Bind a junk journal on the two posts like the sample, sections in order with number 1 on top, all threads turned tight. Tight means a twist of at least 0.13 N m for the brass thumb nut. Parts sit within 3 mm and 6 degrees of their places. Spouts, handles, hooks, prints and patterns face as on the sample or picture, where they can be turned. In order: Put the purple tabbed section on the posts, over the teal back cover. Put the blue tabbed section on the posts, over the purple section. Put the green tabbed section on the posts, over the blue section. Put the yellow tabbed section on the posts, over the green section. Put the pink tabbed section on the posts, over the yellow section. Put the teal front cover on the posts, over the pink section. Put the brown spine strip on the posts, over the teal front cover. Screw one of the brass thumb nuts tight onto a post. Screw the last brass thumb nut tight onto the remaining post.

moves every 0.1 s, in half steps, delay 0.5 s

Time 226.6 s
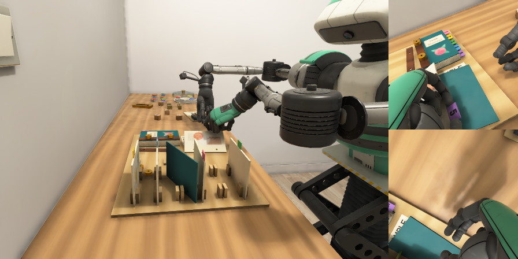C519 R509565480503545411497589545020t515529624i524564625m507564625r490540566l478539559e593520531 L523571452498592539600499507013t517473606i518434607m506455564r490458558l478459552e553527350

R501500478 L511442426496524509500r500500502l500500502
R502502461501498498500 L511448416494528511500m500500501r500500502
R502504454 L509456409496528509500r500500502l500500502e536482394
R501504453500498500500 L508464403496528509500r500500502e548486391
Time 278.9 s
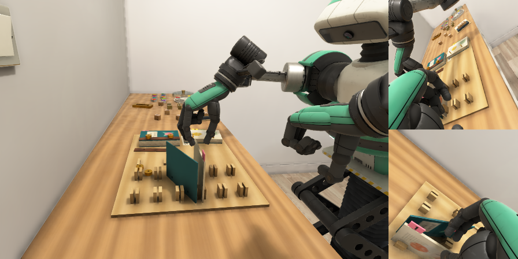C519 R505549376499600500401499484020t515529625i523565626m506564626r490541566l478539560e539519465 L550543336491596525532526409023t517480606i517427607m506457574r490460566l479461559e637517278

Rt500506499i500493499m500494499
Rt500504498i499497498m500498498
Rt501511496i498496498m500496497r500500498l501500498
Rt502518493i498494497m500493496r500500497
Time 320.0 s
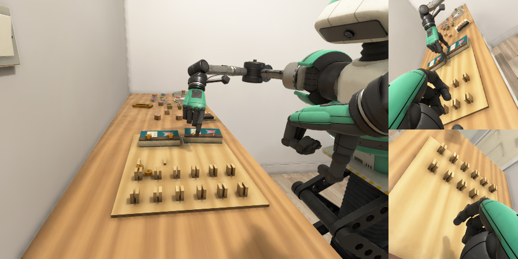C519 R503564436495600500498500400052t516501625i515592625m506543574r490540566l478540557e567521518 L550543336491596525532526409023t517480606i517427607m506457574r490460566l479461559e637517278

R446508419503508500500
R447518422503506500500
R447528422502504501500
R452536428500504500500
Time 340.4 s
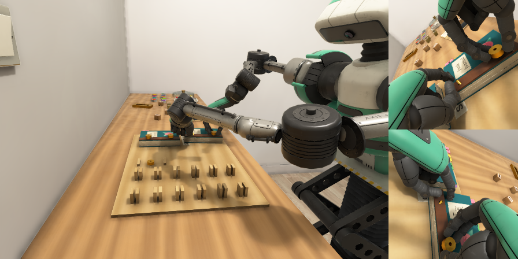C519 R520570451499600500409499541018t515529625i524563625m506562626r490543556l478542551e572511521 L494577440499597526505526404000t533422595i529390621m505460564r490463558l478462554e555536350

R497500500497408500500l501499504
R497500500497408500500r500501503l500500502
R500500500498406499500 Li499508503
R500500500500400500500r500500501e440480480
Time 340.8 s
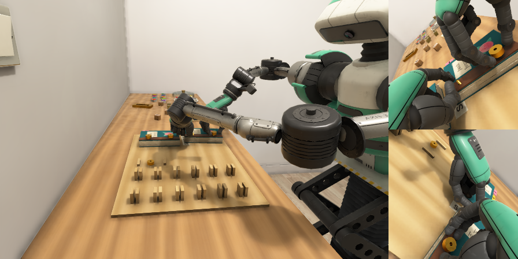C519 R520570451499600501403499474026t515526624i524567625m506568625r490541560l478540554e591519531 L494577440499596526505526404000t533422595i529390621m505460564r490463558l478462554e555536350

R500500500500394500500
R497500500500394500500 Li499508502
R499502502498394499500e416478451
R499500502500394500500
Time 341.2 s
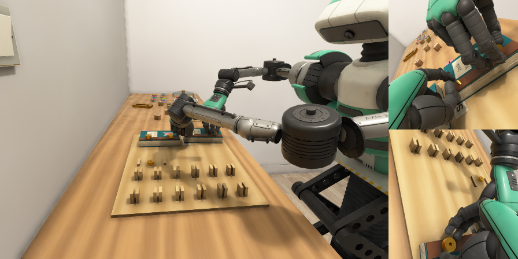C519 R520570451499600501442500418025t515527624i524567625m506568626r490540565l479539559e592519531 L494577440499596526505526404000t533422595i529390621m505460564r490463558l478462554e555536350

R499498502502394501500
R500500500503394500500e428488436
R500502500503394500500e438480436
R500502500503394500500
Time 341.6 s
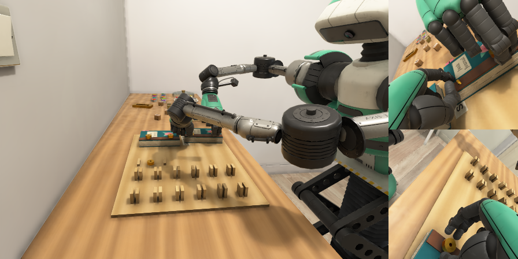C519 R520570451498600500524501403025t515527624i524567625m506568626r490540566l479539559e578516525 L494577440499596526505526404000t533422595i529390622m505460564r490463558l478462554e555536350

R500500500503410500500e464488452
R499500502503450500500
hold
hold
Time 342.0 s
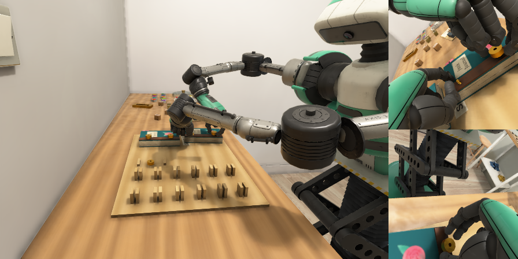C519 R521570451498600499586501449025t515527624i524567625m506568626r490540566l479539559e562512513 L494577440499596526505526404000t533422595i529390621m505460564r490463558l478462554e555536349

R499502502500500500500
Li499508503
R500500500
Rt500505500i500495500m500495500
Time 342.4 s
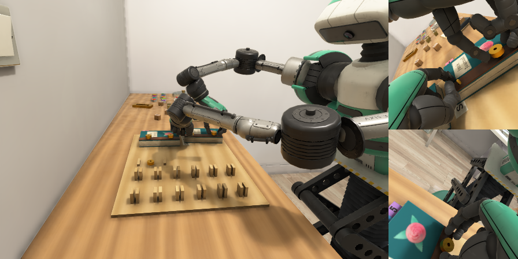C519 R521570451499600500600501507025t515527624i524567625m506568626r490540566l479539559e554509503 L494577440499597526505526404000t533422595i529390621m505460564r490463558l478462554e555536350

R498500499m500494500 Li499509503
R498502499t500501500i500499500m500499500
Rt501505498i499499499m500499498r500500499
R500500500500516500500t501511496i499497498m500497497r500500497l500500497
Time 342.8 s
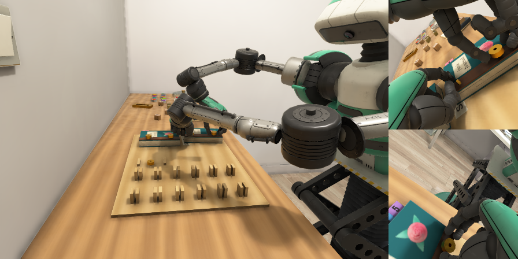C519 R521570452499600500600501508025t515527624i524567625m506568626r490540566l479539559e554509503 L494577440499596526505526404000t533422595i529390621m505460564r490463558l478462554e555536350

R500500500500556500500t501517495i499493498m500494497l501500497
R500500500500590500500r500500497e534504544
R502500501500604500500m500496499r500500497l501501498
R503500500498608499500t503515496i499494498r500500497l501500498
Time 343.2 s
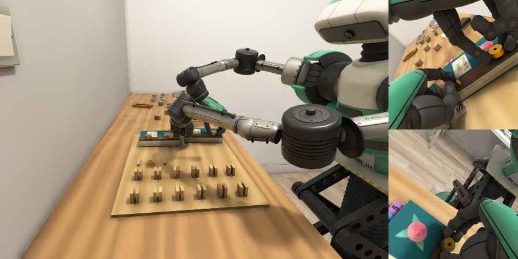C519 R520570451499600500600501508020t515529625i524563625m506564626r490540566l479539559e554509503 L494577440499596526505526404000t533422595i529390621m505460564r490463558l478462554e555536350

R501498498498608499500m500495499r500500497l500500498e572510564
R500500500500606500500t504516495r500500497l500500498
R500500500499606502500l500500498
R501500498499608502500
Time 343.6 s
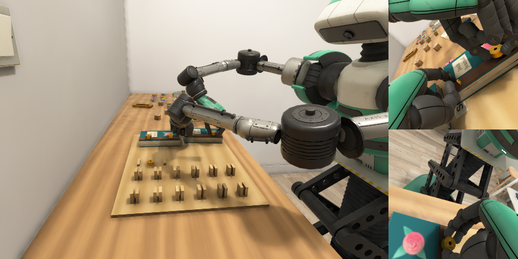C519 R520570451498600501592502462013t514532624i524561625m506560623r490540562l479539556e558510508 L494577440499596526505526404000t533422595i529390621m505460564r490463558l478462554e555536350

R500500500497608500500t504515495r499501498l500501498
R500500500497604500500 Li499508503
R501500498499600502500
R500500497500596500500r500502499l500501499
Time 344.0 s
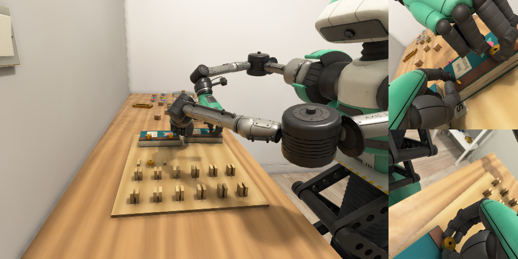C519 R520570451499600501538502407013t514532624i524560624m506560624r491540559l479540554e572513521 L494577440499596526505526404000t533422595i529391621m505460564r490463558l478462554e555536350

R500500497500594500500
R501500498499592502500
R498500499499596502500
R498500499500600500500e448480483 Li499507502
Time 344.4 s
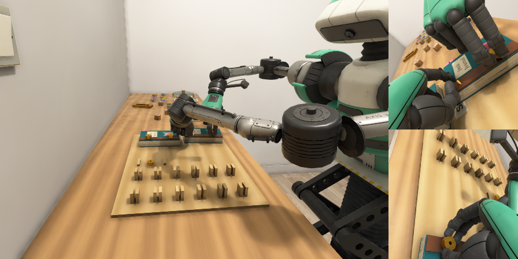C519 R520570452499600501461500408013t514533624i524561624m506560624r490541557l479541552e589518530 L494577440499596526505526404000t533422595i529390622m505460564r490463558l478462554e555536350

R498500499502602501500t504514496i499493498m500494497r500501500e420464469
R498500499502604501500
R497500500502606501500e394452437
R497500500500608500500
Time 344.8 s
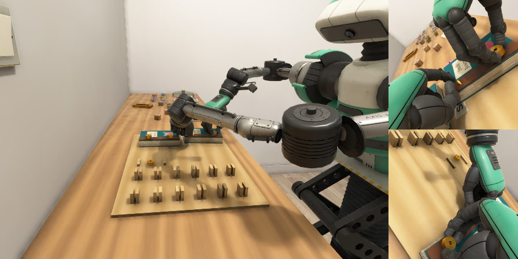C519 R520570451499600500411499454013t514533623i524561625m506560624r490542556l478542551e594519531 L494577440499596526505526404000t533422595i529390622m505460564r490463558l478462554e555536350

R497500500503608500500
R497500500503608500500e418482420
R497500500503580500500e448482443
R497498500502536501500
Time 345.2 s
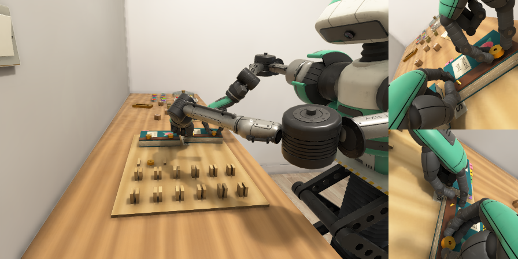C519 R520570451499600500402499518013t515533624i524561625m506560624r490543556l478542551e580514526 L494577440499596526505526404000t533422595i529390621m505460564r490463558l478462554e555536350

R498498503500510500500
hold
Rm500496498
R497500500t501507498i499497499m500498499
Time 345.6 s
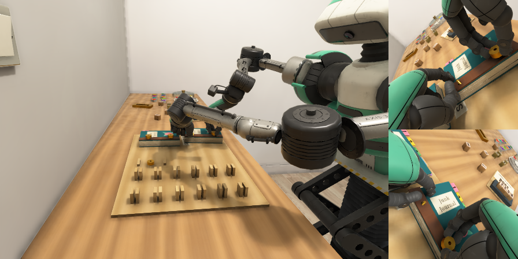C519 R520570451499600500451500587013t516532624i524561625m506559623r490543556l478542551e561507510 L494577440499596526505526404000t533422595i529390621m505460564r490463558l478462554e555536349

Rt500499500i500501500m500501500
R496500502
Rt500499500i500502500m500501500
R497500500t501499500i500502500m500502500
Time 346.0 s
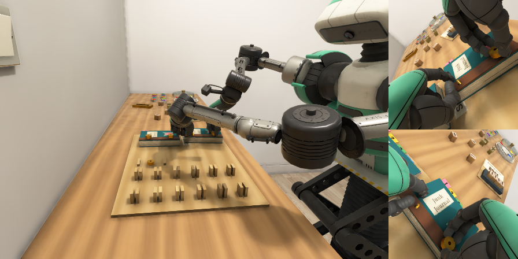C519 R520570451499600500459500591013t516532624i524561625m506559623r490543556l478542551e558506507 L494577440499596526505526404000t533422595i529390621m505460564r490463558l478462554e555536350

Rt501499500i500502500m500503500
Rt501499500m500502500
hold
R500500500500472500500
R501500498500430500500t500499500i500501501m500501501r500498503l500499503e540500543
R500500500500404500500t499499500i500502500m500502501r500497504 Li499508503
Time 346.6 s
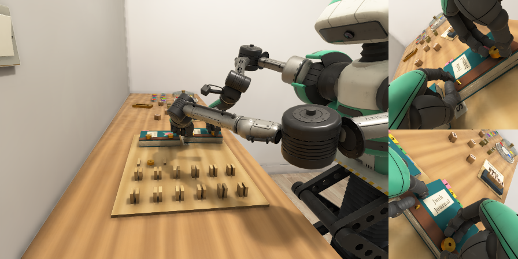C519 R520570451499600500459500591019t515529624i524563625m506562624r490543556l478542551e558506507 L494577440499596526505526404000t533422595i529390621m505460564r490463558l478462554e555536350

R500500500500394500500i500502500m500503501r500498507l501498506
R500500500500394500500l500499504
R500500500499394502500r500500504l500500502
R500500500499394502500l500500502
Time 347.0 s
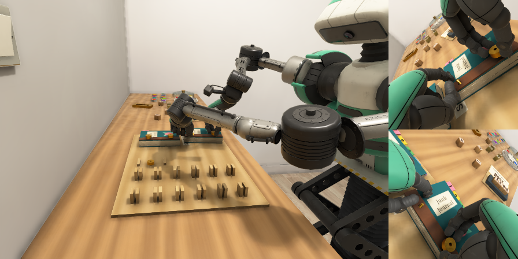C519 R520570451499600500452500587020t516528624i524564625m506563624r490543556l478542551e559506508 L494577440499596526505526404000t533422595i529390621m505460564r490463558l478462554e555536350

R502500501499396502500r500500502
R500500500497400500500
R499500502497406500500l501500501
R499500502497408500500l501500501 Li500508502
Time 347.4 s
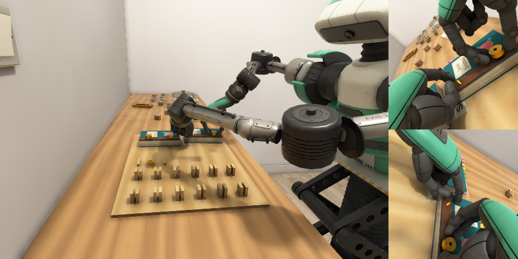C519 R520570451500600501402500521024t515527624i524566625m506566625r490540563l478539557e575511523 L494577440499596526505526404000t533422595i529390621m505460564r490463558l478462554e555536350

R497500500498408499500
R497498500498408499500e464482491
R499500502498402499500
R499498502499396502500e432472474
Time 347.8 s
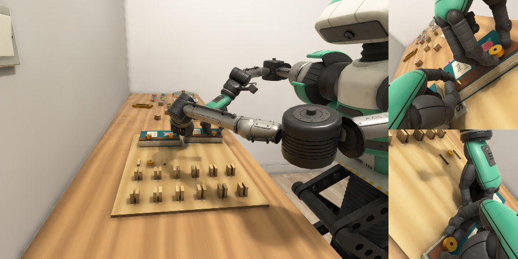C519 R521570451499600501415500448024t515527624i524566625m506566625r490540566l478539558e593519531 L494577440499596526505526404000t533422595i529390622m505460564r490463558l478462554e555536350

R498500499499394502500
R498498499500394500500e420470454
R500500500501394498500 Li499508503
R499500502500394500500
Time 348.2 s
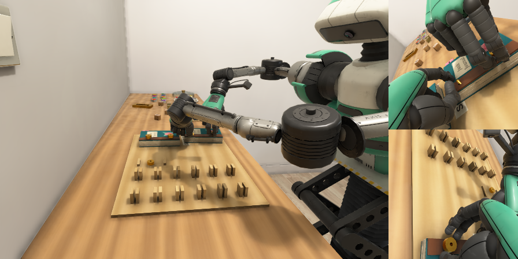C519 R521570451499600501467501406024t515527624i524566625m506566625r490540566l479539559e591518530 L494577440499597526505526404000t533422595i529390621m505460564r490463558l478462554e555536350

R500502500500394500500e427488437
R497502500500394500500
R499502502503394500500e446488439
R500500500503398500500
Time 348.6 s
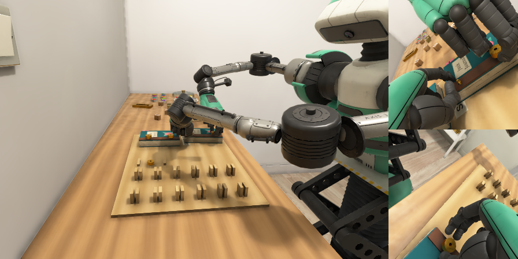C519 R521570451499600500535501406024t515527624i524566625m506566625r490540566l479539559e575512523 L494577440499596526505526404000t533422595i529390621m505460564r490463558l478462554e555536350

R499500502502434501500
R499500502502476501500
R500500503
hold
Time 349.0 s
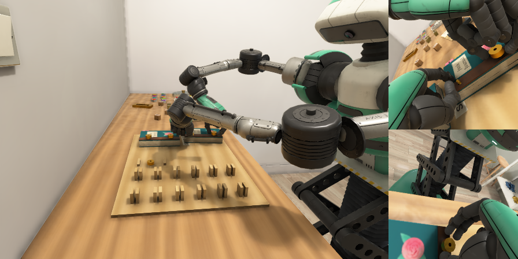C519 R520570451499600499595501469024t515527624i524566625m506566625r490540566l479539559e560510510 L494577440499596526505526404000t533422595i529390621m505460564r490463558l478462554e555536350

R500500500500500500500t500502500i500499500m500499500
Rt500505500i500497500m500496500
Ri500497500
Rt500499500i500496501m500496501
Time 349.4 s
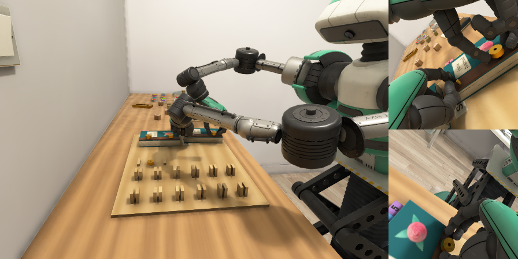C519 R521570451499600500600501508024t515527624i524566625m506566625r490540566l479539559e554509503 L494577440499596526505526404000t533422595i529390621m505460564r490463558l478462554e555536350

R500500500500506500500t500503499i500501500m500501500
R500500500500540500500t500509498i499499499m500499499r500500499l500500499e512500517
R499502502500580500500t501515496i499496498m500496498r500500497l500500497
R499502502500600500500t502518494i499494498m499494497e544508554
R502500501498606499500r500500497l501500497
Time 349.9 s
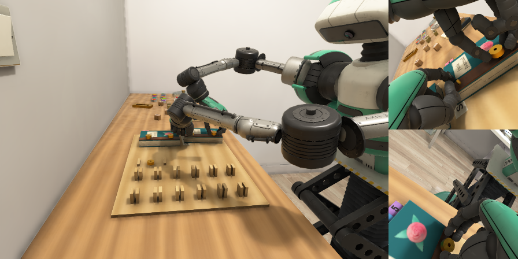C519 R521570451499600500600501508020t515528625i524564625m506563625r490540566l479539559e554509503 L494577440499596526505526404000t533422595i529390621m505460564r490463558l478462554e555536350

R503500500498608499500t503516495i499495498m500495498r500500497e566508562
R503500500498606499500i499495499r500500497l501501498
R503500500500606500500r500500497l500500498
R501500498500608500500l500500498
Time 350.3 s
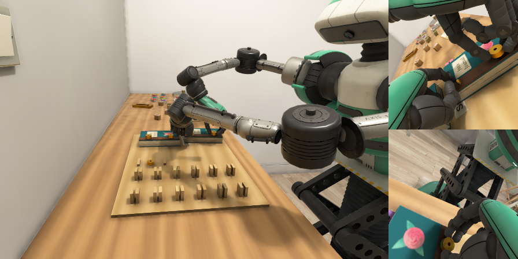C519 R520570451498600500598502478015t514531624i523562624m506561624r490540565l479539558e557509507 L494577440499596526505526404000t533422595i529390621m505460564r490463558l478462554e555536350

R501500498498608499500r500501497l500500498
R501500498497606500500l500501498 Li498508503
R501500498499600502500
R501500498499596502500i499494498r499501499l500501499
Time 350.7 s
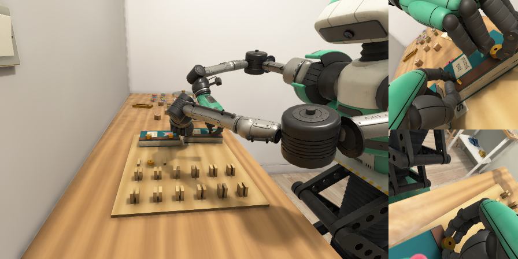C519 R520570451499600501553501415013t513532624i523561624m506560624r490540561l479540555e570511520 L494577440499596526505526404000t533422595i529390621m505460564r490463558l478462554e555536350

R501500498500594500500 Li499508502
R500500497500592500500
R498500499500594500500t504514496r500501499l500501500
R498500499500596503500 Li499507502
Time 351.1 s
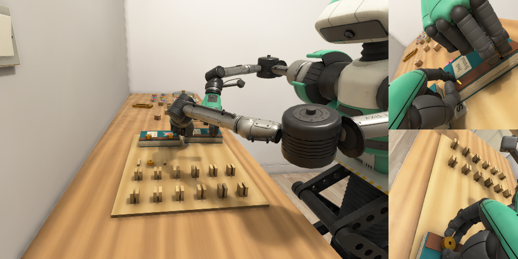C519 R520570452499600501477501403013t513533624i523561625m506560624r491541558l479540552e587517529 L494577440499596526505526404000t533422595i529390621m505460564r490463558l478462554e555536350

R498500499502598501500e439466478 Le499498502
R498500499500602500500
R498500499502604501500e398446445
R498500499502606501500
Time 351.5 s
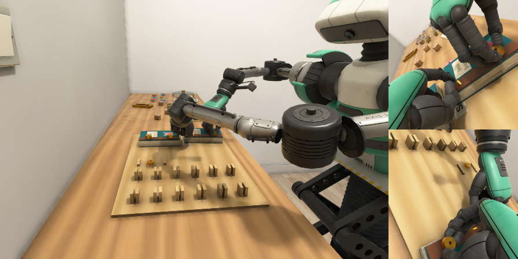C519 R520570452500600501420500441013t513533623i523561625m506561624r490542557l478541551e594520531 L494577440499596526505526404000t533422595i528391621m505460564r490463558l478462554e555536350

R497500500503608500500e399458421 Li500508503
R497500500503608500500
R496500502503596500500e433484429
R496500502503558500500
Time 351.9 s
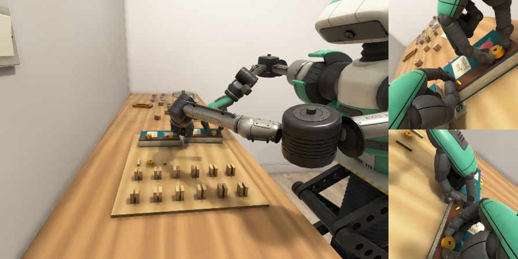C519 R520570452500600499400500509013t514533624i523562625m506560624r490542556l478542551e583514527 L494577440499597526505526404000t533422595i528390621m505460564r490463558l478462554e555536350

hold
R498500503500504500500
hold
Rt502511497i500496499m500497499
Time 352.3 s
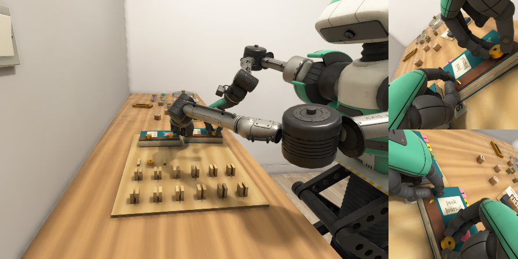C519 R520570451499600499437500577013t515532624i523562625m506560624r490542556l478542551e562506512 L494577440499597526505526404000t533422595i529390621m505460564r490463558l478462554e555536350

Rt500503499i500499500m500499500
R496500502500490500500t500499500i500501500m500501500
R497500500500452500500t500499500i500501500m500501500
R498500499500414500500t500499500i500502500m500502500
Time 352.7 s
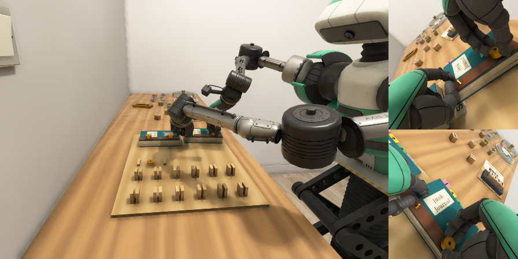C519 R520570451499600500458500591013t514532624i523561624m506560624r490542556l478542551e558505507 L494577440499597526505526404000t533422595i529390621m505460564r490463558l478462554e555536350

R500500500500396500500t500498500i500503500m500503500e574520571 Li499509503
R500500500500394500500i500502500
R500502500499394502500i499500500
R500502500499396502500t501499500i500501500m500501500r500498503l500500502
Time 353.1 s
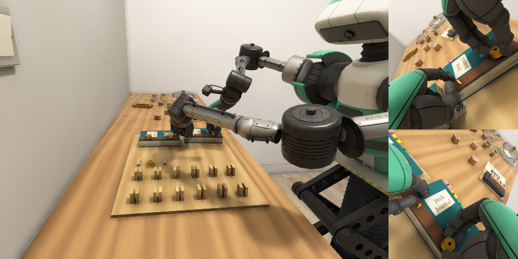C519 R520570451499600500456500590016t514530624i523562625m506561624r490542556l478542551e558505507 L494577440499597526505526404000t533422595i529390621m505460564r490463558l478462554e555536350

R502500501500398500500t501499500m500502501r500498506l501498505
R500500500498402499500i501502501r500498506l501497504 Li499508503
R500500500497406500500r500500502l500498504
R499500502497408500500m500501500r500500502l500500503
